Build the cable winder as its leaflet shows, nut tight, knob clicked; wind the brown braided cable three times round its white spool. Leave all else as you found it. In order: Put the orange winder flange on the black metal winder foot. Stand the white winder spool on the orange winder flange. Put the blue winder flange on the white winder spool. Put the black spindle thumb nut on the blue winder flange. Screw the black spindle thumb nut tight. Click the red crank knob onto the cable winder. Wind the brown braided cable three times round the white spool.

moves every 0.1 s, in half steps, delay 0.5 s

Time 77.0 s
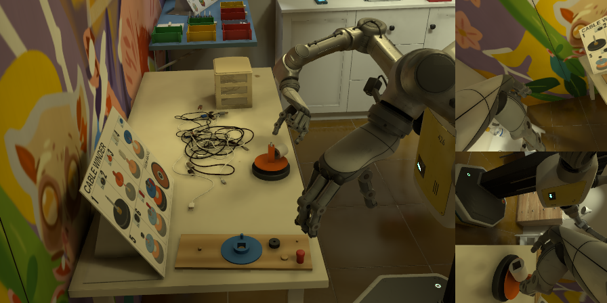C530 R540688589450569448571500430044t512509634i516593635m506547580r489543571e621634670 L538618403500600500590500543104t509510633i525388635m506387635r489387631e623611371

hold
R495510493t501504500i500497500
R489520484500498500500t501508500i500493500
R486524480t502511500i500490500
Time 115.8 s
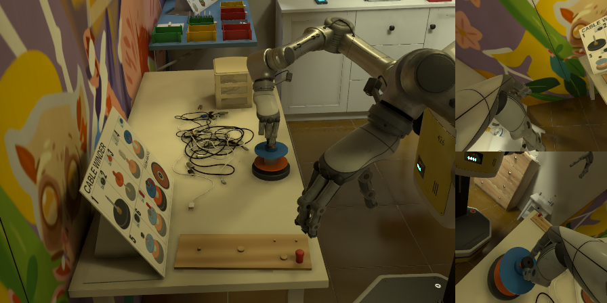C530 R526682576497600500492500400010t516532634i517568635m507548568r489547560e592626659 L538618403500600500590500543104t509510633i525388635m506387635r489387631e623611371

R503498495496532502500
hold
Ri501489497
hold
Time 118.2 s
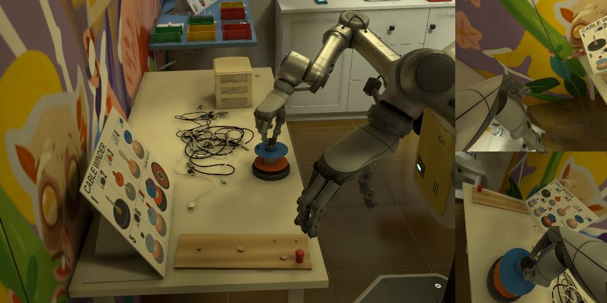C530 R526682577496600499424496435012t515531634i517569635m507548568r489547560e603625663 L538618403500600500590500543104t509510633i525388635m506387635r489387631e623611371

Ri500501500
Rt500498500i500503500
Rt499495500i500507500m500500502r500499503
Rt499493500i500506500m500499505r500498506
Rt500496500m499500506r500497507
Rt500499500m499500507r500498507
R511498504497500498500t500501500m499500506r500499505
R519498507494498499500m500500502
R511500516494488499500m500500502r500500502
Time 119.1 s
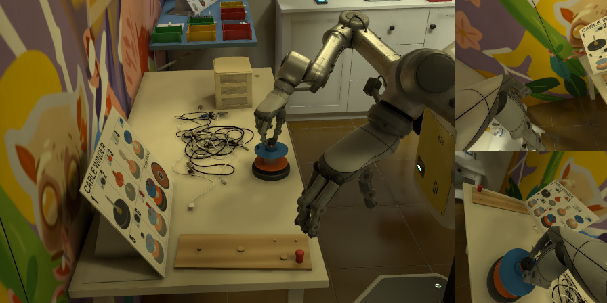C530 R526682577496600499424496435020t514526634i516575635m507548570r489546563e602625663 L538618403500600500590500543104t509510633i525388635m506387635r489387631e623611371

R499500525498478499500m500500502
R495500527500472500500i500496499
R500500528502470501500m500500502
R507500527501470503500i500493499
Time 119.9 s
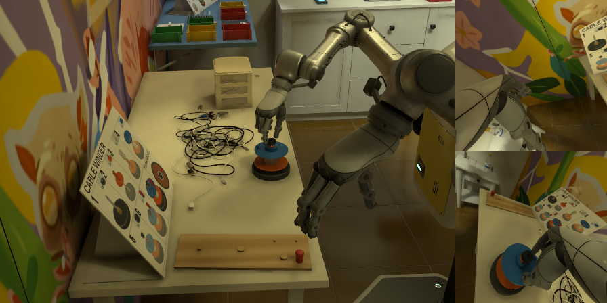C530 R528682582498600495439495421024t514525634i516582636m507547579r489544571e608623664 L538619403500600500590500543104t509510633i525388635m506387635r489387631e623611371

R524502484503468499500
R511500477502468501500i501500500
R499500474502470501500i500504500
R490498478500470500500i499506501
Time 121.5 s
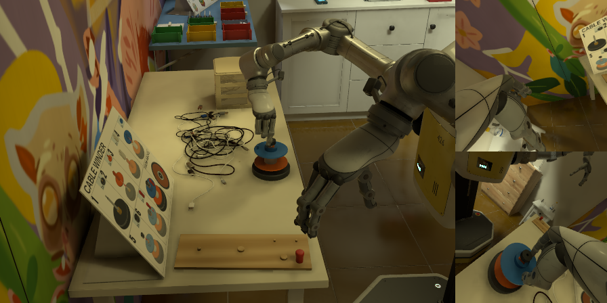C530 R522682580498600495522496403023t514525634i515580636m507548580r489544571e585629656 L538618403500600500590500543104t509510633i525388635m506387635r489387631e623611371

R528504507502470501500i502494500
R527502493502468501500i501501501e484498488
R520500482503468502500i500504501
R513500473503470502500i499505501
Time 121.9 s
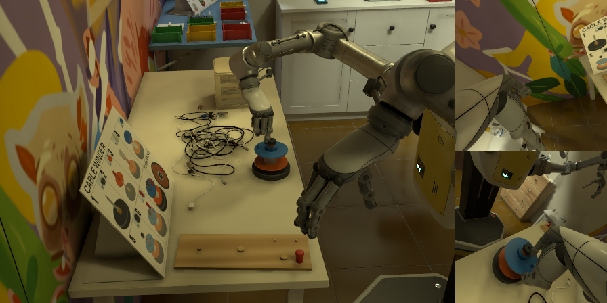C530 R521682584497600495542496409021t514525634i515577635m507547580r489544571e582631654 L538619403500600500590500543104t509510633i525388635m506387635r489387631e623611371

R507498469502472501500i499507501
R499496467502472501500i498510502
R489496463502470501500i497512502
R482498468501470503500i497511502
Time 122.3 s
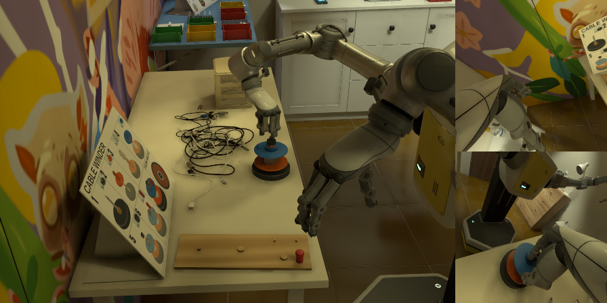C530 R526682584497600495562498421017t514525634i518569634m507547580r489544571e579631653 L538618404499600500590500543104t509510633i525388635m506387635r489387631e623611371

R476498477501472503500i498503500
R476498486502472501500i499499500
R478498494502470501500i500496499
R478498501501470503500e466500464
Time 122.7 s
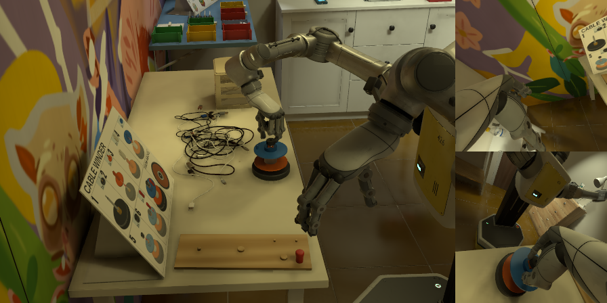C530 R526682579498600495578499437022t514525634i517579636m507548580r489544571e572633647 L538618404499600500590500543104t509510633i525388635m506387635r489387631e623611371

R477498507501472503500i501496499
R482498515501472503500
R491500520502470501500i501495499e486492480
R502502524503470502500e494478487
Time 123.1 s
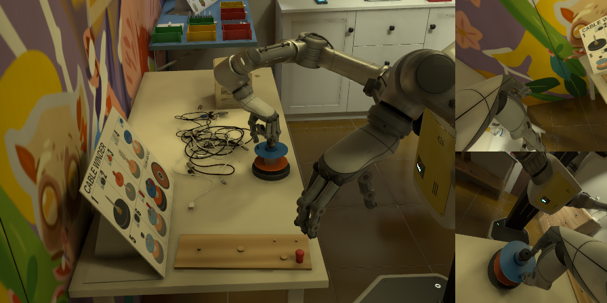C530 R520682575498600495590499455023t514525634i515580636m507547580r489544571e563635639 L538619403500600500590500543104t509510633i525388635m506387635r489387631e623611371

R515502522502470504500e502476497
R524502514501470503500i501502501e505474499
R529502506502470501500i500505502e505472496
R531500495502470501500i500508502e502470492
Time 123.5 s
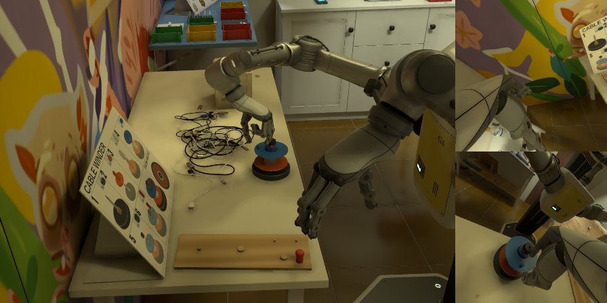C530 R516681577498600495597500475020t514525634i516575635m507547580r489544571e559634634 L538619403500600500590500543104t509510633i525388635m506387635r489387631e623611371

R530500485501470503500i499511502e498470487
R526500476501470503500i498513502e493470480
R523500469500472500500i497514503e490470473
R523500476500482500500i497512502e496476484
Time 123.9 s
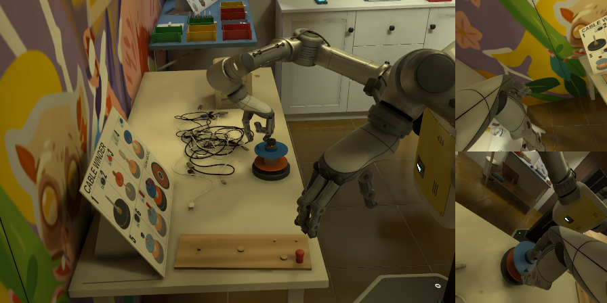C530 R519682580498600495600502497016t514525634i518568634m507547580r489544571e560628634 L538619403500600500590500543104t509510633i525388635m506387635r489387631e623611371

R524498491i497503500e505482499
R519498504i499497499e507490504
R510500506i500494499e503496502
hold
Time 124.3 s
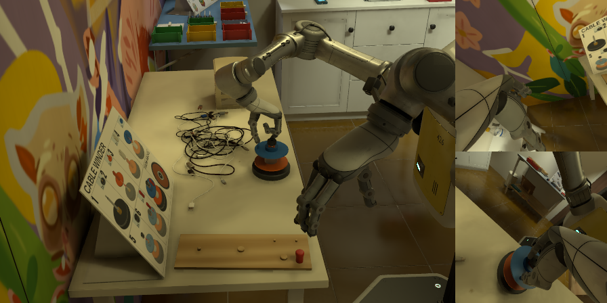C530 R524682577498600495598503519022t514525634i518580636m507548580r489544571e560621631 L538618404500600500590500543104t509510633i525388635m506387635r489387631e623611371

hold
hold
hold
Ri500499500
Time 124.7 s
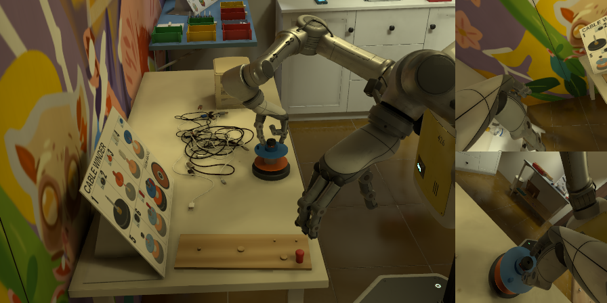C530 R527682575498600496597503522023t514525634i515581636m507547580r489544571e561618631 L538619403500600500590500543104t509510633i525388635m506387635r489387631e623611371

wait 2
R490498497
R483498490
R485498482
R492498479
R489496480i500496499
R481496484
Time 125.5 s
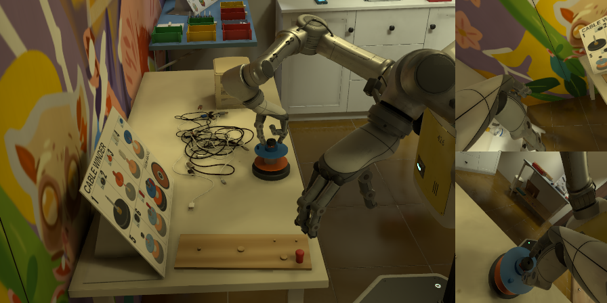C530 R527682575498600495597503522021t514525634i516577636m507547580r489544571e560618630 L538619403500600500590500543104t509510633i525388635m506387635r489387631e623611371

R476498493i500497499
R474500501
R477500512e491504488
R481500521i500500501e500490493
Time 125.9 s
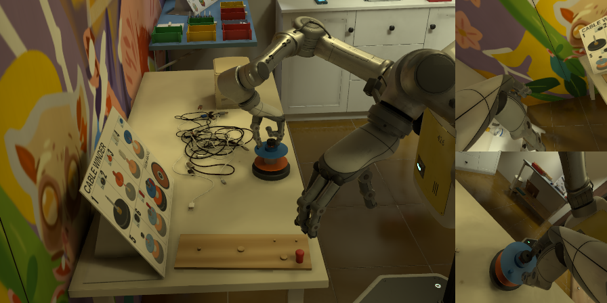C530 R524682571498600496598503522022t514525634i516579636m507547580r489544571e557619626 L538619403500600500590500543104t509510633i525388635m506387635r489387631e623611371

R492498530e507480500
R506500534i501501501e513486513
R518502532e516494521
R528502523i500506500
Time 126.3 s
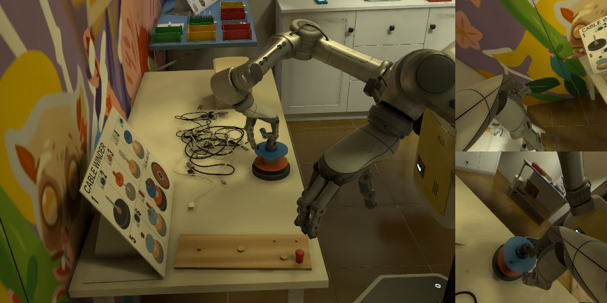C530 R518682570498600495598503522020t514525634i516575635m507547580r489544571e555620623 L538619403500600500590500543104t509510633i525388635m506387635r489387631e623611371

R533502510i499509501
R536502498i498514502
R533502487i497519503
R528504477i496524504
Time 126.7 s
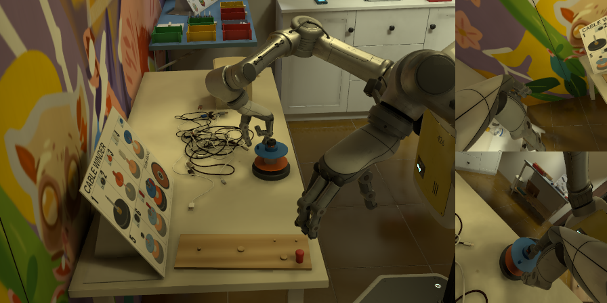C530 R517681575498600495598503522018t514525634i517570635m507547580r489544571e557616625 L538619403500600500590500543104t509510633i525388635m506387635r489387631e623611371

R518506469i496528505
R506508466i495531504
R494508471i495526503
R486510476i495526502
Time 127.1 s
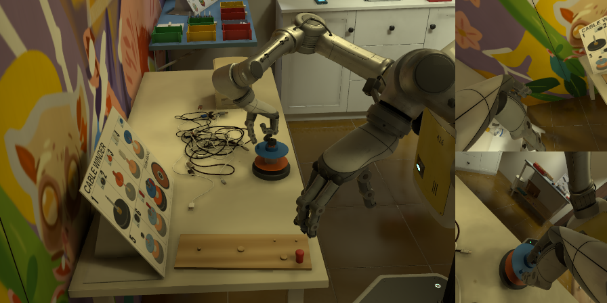C530 R522681577497600496597504522013t514525634i519561632m507547580r489544571e560615628 L538619403500600500590500543104t509510633i525388635m506387635r489387631e623611371

R482512483i494526502e484506479
R478516490i494523501
R479516500i494518500
R484516511i494512500
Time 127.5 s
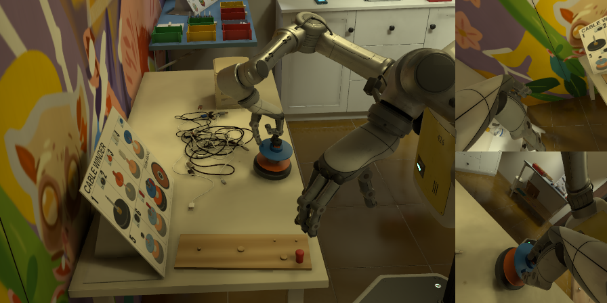C530 R523680573498600496597503523018t514525634i519570634m507548580r489544571e558615625 L538618404499600500590500543104t509510633i525388635m506387635r489387631e623611371

R496514519i494507499
R509508524i494504499
R524504523i494502499
R532500516i495501499
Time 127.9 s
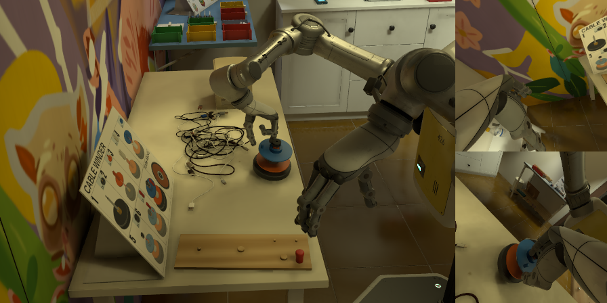C530 R518680571499600497597502523026t514525634i518586637m507548580r489544571e555616621 L538618404499600500590500543104t509510633i525388635m506387635r489387631e623611371

R535498504i496501500
R535498492i496499499e509492508
R528498484i498496499e504488498
R521498480i499493499e499494495
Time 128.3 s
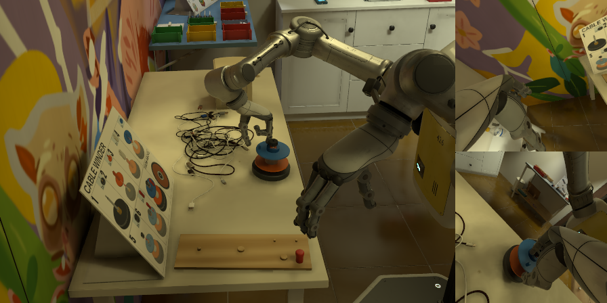C530 R516682576498600496597503523025t514525634i516585636m507548580r489544571e557617625 L538619403500600500590500543104t509510633i525388635m506387635r489387631e623611371

R520500489i501493499
R524502503i501493500
R518500506i501495500
Ri501497500
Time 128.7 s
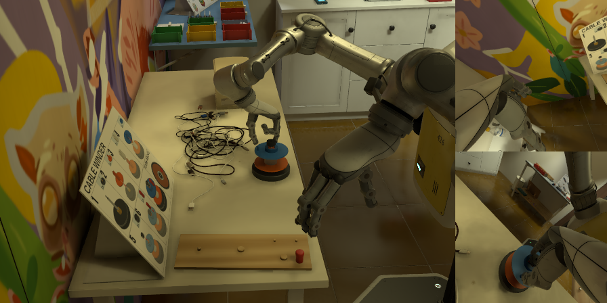C530 R523682577497600496597504523025t514525634i514585636m507547580r489544571e560615628 L538618403500600500590500543104t509510633i525388635m506387635r489387631e623611371

hold
hold
hold
hold
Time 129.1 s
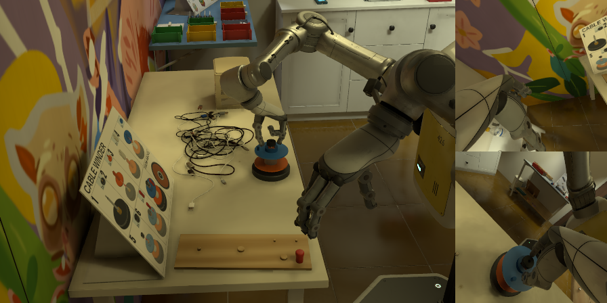C530 R527682575497600496597504522022t514525634i515578636m507547580r489544571e561615629 L538619403500600500590500543104t509510633i525388635m506387635r489387631e623611371

hold
R491498495
R484498488
R486498480
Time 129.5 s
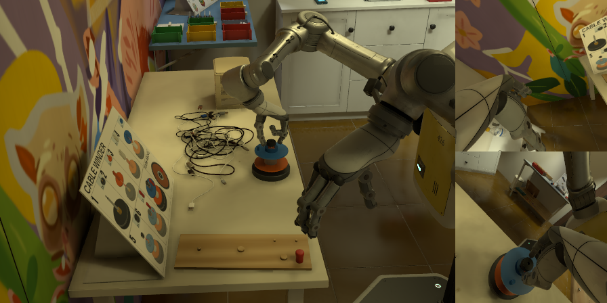C530 R527682575498600495597503522021t514525634i516576635m507547580r489544571e561615629 L538619403500600500590500543104t509510633i525388635m506387635r489387631e623611371

R492498474
R488498477
R480498483i500498500
R475498492
R474498501e487500479
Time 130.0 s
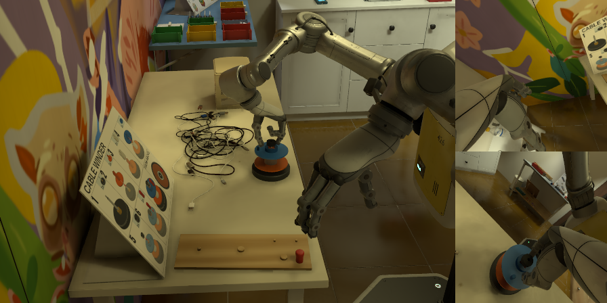C530 R525682573498600495597503522021t514525634i516578636m507547580r489544571e560615628 L538618403500600500590500543104t509510633i525388635m506387635r489387631e623611371

R476498514
R480498523
R492500530
R505502535
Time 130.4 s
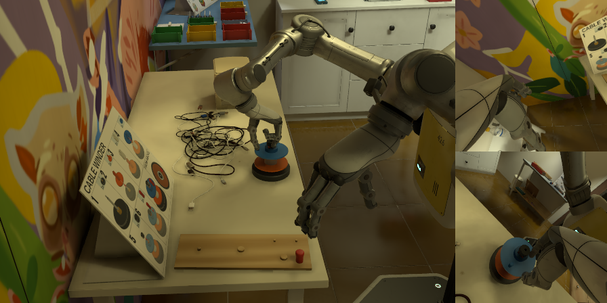C530 R520682568498600496597503522021t514525634i516576636m507547580r489544571e555616622 L538619403500600500590500543104t509510633i525388635m506387635r489387631e623611371

R518502532i500502500
R528502523
R535502511i499509501
R538502499i498514502
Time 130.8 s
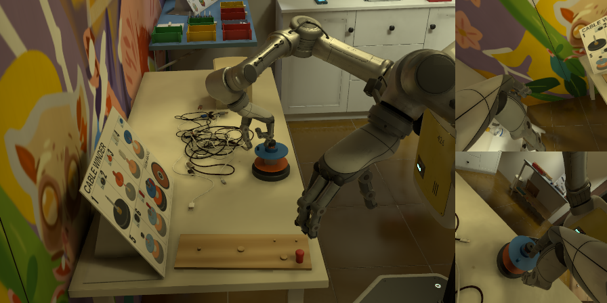C530 R516681572498600495598503522020t514525634i516574635m507547580r489544571e555616622 L538619403500600500590500543104t509510633i525388635m506387635r489387631e623611371

R534500485i497520504
R527502474i496526505
R518506466i496529505e488498481
R504504465i496525502e485496475
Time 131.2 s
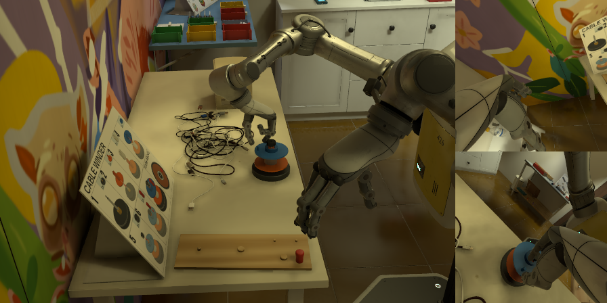C530 R520682577497600495597504522013t514525634i518562632m507547580r489544571e559616627 L538619403500600500590500543104t509510633i525388635m506387635r489387631e623611371

R493508468i495527502
R486510473i495527503
R481512482i494525502
R477516489
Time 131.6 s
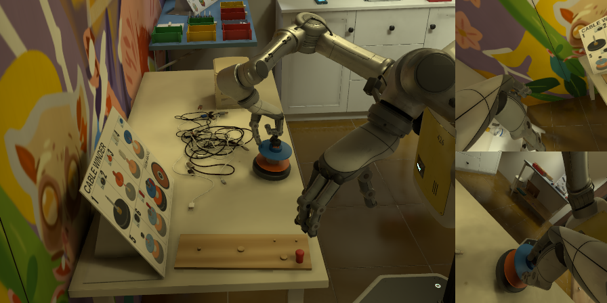C530 R524681573497600496597503522016t514525634i519567633m507548580r489544571e559615627 L538618404499600500590500543104t509510633i525388635m506387635r489387631e623611371

R477518500
R482516510i494509500
R495512520i494503500
R509508524i494498500
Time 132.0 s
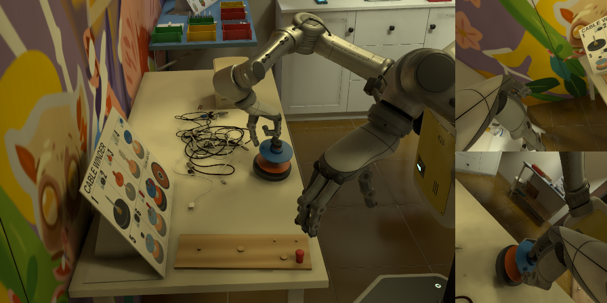C530 R520679570499600497597502523023t514525634i519582636m507548580r489544571e556615621 L538618404499600500590500543104t509510633i525388635m506387635r489387631e623611371

R523504520i494496499
R530500515i494497499
R535498504i495499499e515492518
R536498493i496501499e510492511
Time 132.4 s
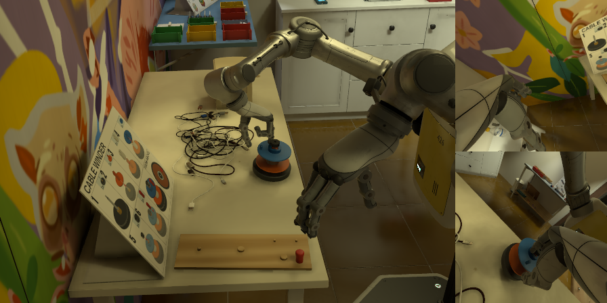C530 R516681573499600496597502524028t514525634i517590637m507548580r489544571e555617621 L538619403500600500590500543104t509510633i525388635m506387635r489387631e623611371

R530498480e503492499
R524498475i497500499
R522498483i498496499
R523500497i499494499
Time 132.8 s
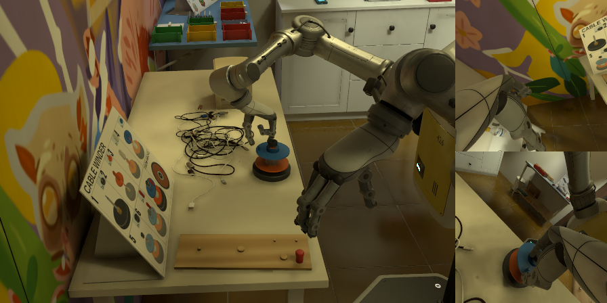C530 R520682577497600496597503523022t514525634i515579636m507547580r489544571e559617627 L538618403500600500590500543104t509510633i525388635m506387635r489387631e623611371

R516500505i501495500
Ri501496500
hold
hold
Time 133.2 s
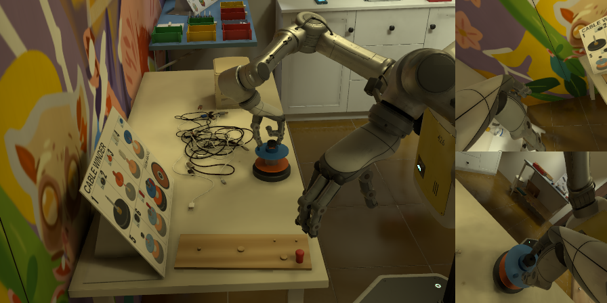C530 R526682573497600496597503523023t514525634i515581636m507547580r489544571e560615627 L538619403500600500590500543104t509510633i525388635m506387635r489387631e623611371

hold
hold
hold
R503500502t500502500i500496500
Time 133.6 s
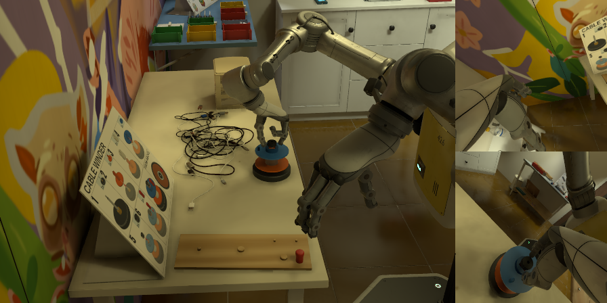C530 R527682573498600495597503522021t514525634i516577636m507547580r489544571e561615628 L538618403500600500590500543104t509510633i525388635m506387635r489387631e623611371

R504502500t501506500i500492500
Rt502509500i501489500
Rt502511500i501488500
Rt502510501i501494500
R502500501500504500500t500500499i501495498
R501500503498522499500t500504497i501491496m500500497r500500497
R501500503498544499500t500508496i501488495
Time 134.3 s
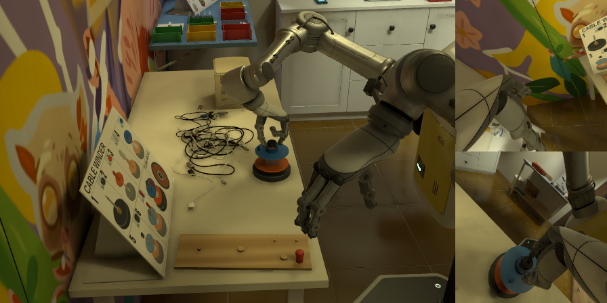C530 R528683573498600495597503522015t515528634i516572636m507547580r489544571e561615629 L538619403500600500590500543104t509510633i525388635m506387635r489387631e623611371

R501500503498570496500t500510497i501489497m500500497r500500497e523494525
R503498502498590496500t501510497i502489497m500500497r500500497
R503496502498600496500t501511497m500500497r500500497
R503498502496602495500t501511497m500500497r500500497e555494553
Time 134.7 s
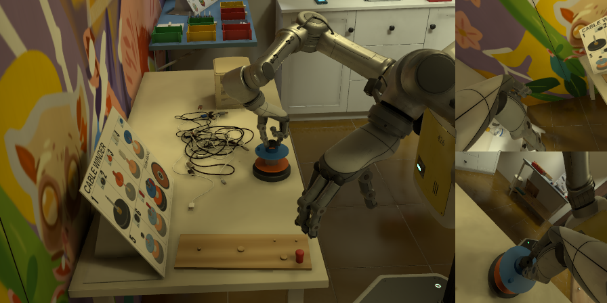C530 R528682573498600496598503519009t515532635i517568636m507548580r489544571e561615629 L538619403499600500590500543104t509510633i525388635m506387635r489387631e623611371

R505498503496600495500t501512498i501493498m500500497r500500497
R506496501496596495500
R506498501495582497500t502513497m500500497r500501497e561490543
R509498501495562497500m500500497
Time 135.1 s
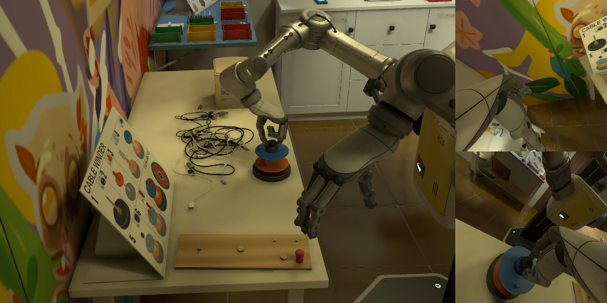C530 R528683573497600496594501466009t515531634i517565635m507548576r489544567e568614637 L538619403500600500590500543104t509510633i525388635m506387635r489387631e623611371

R509498501497534498500i501495498m500500497r500501498
Rm500500497r500501498
Rm500501497
R508500498
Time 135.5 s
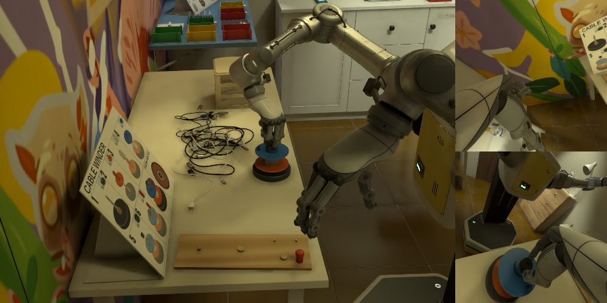C530 R527683573498600496549498413011t515528635i517564635m507548573r489544564e581612647 L538619403500600500590500543104t509510633i525388635m506387635r489387631e623611371

Rr499501499
hold
hold
R507502500505524496500
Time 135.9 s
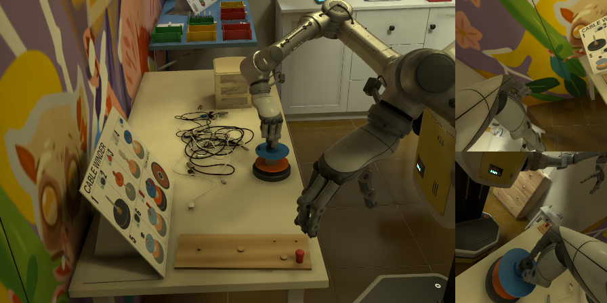C530 R527682573498600495529496404011t515529634i517565635m507548569r489545561e584611649 L538619403500600500590500543104t509510633i525388635m506387635r489387631e623611371

R506502501509552493500
R508502502506578494500e546474516
R510502503504592498500e561470519
R511500502500588500500e556470515
R511500497497578501500
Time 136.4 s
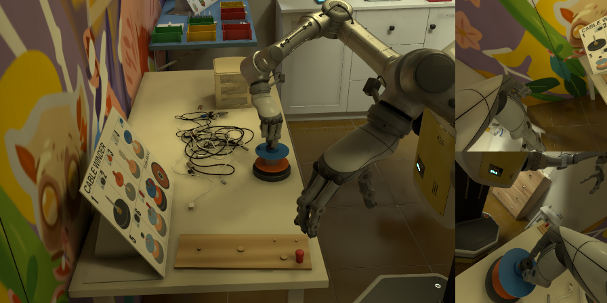C530 R527682573498600496528497404011t515529634i517565635m507549567r488546560e585611649 L538619403500600500590500543104t509510633i525388635m506387635r489387631e623611371

R509500496497574501500i501491498
R510500494499572502500
R511500493499574502500
R509500493499568502500
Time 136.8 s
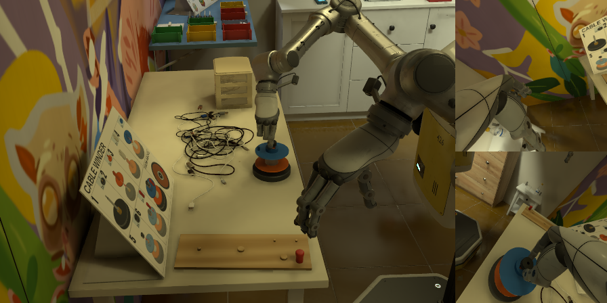C530 R526683574501600501471501404010t515531634i517567635m507549567r488546560e596605653 L538618403500600500590500543104t509510633i525388635m506387635r489387631e623611371

R507502492499554502500e485492489
R506502490499542502500e484438456
R506500490500534500500e487410439
R507500492500520500500e491438455
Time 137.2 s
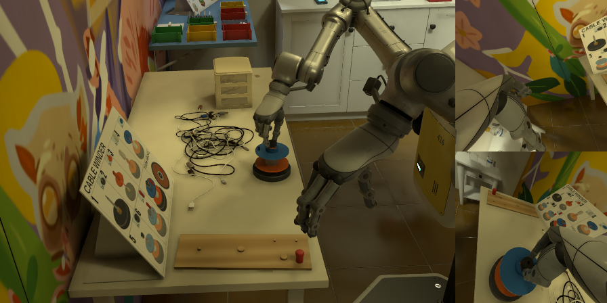C530 R527683575501600501425501433010t515531634i517567635m507549567r488546560e601604655 L538618404500600500590500543104t509510633i525388635m506387635r489387631e623611371

hold
hold
hold
hold
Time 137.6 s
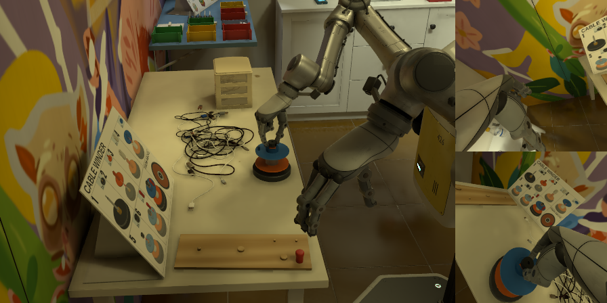C530 R527683575500600500406500466010t515531634i517567635m507549567r488546560e599595648 L538618404500600500590500543104t509510633i525388635m506387635r489387631e623611371

R505500491
R501498498500500500500
hold
hold
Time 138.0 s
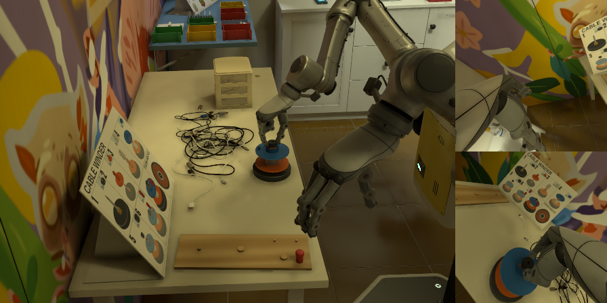C530 R527683575500600500404500472010t515531634i516567635m507549567r488546560e599592646 L538618404500600500590500543104t509510633i525388635m506387635r489387631e623611371

hold
hold
Rt502507499i501495499
Rt500501500i500499500
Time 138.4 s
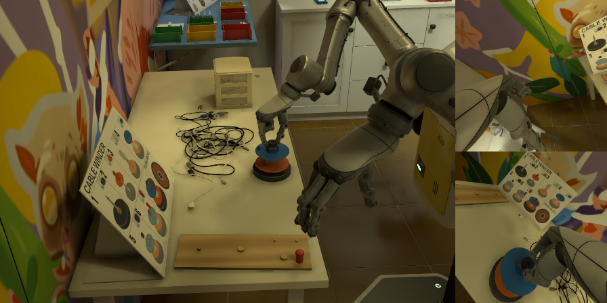C530 R527683575500600500404500472011t515531634i517567635m507549567r488546560e599592646 L538618404500600500590500543104t509510633i525388635m506387635r489387631e623611371

Rt500499500i500501500
hold
Ri500501500
Rt500500499
Rt500497499i500504499
Rt499495499i500508499m500499505r500498505
Rt499495500i500507500m500498507
